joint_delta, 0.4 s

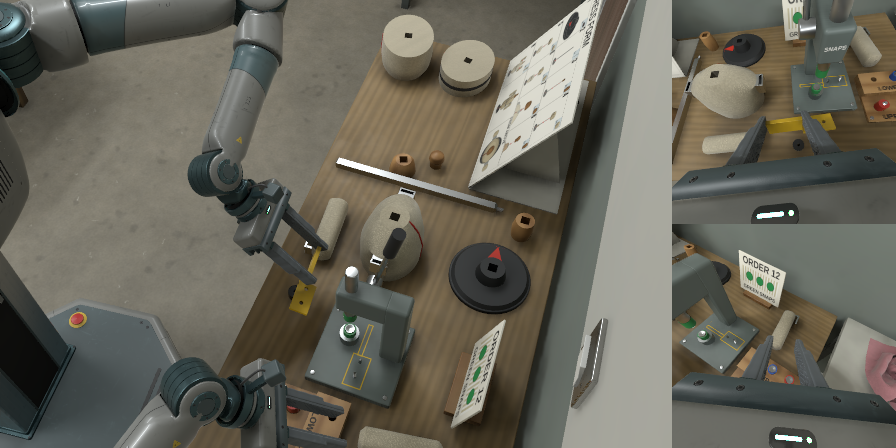R joints 52 36 -54 113 35 -77 -137, 716 -142 931, 67 23 -71, 31 -95 -1, 40. L joints 86 40 -111 130 32 -78 -80, 602 164 884, 63 -2 -77, -4 -100 0, 63. Torso joints 703. Camera 800 -493 1990, -13 56 -82, 97 24 0

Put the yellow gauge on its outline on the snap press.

L431396488427287470549490
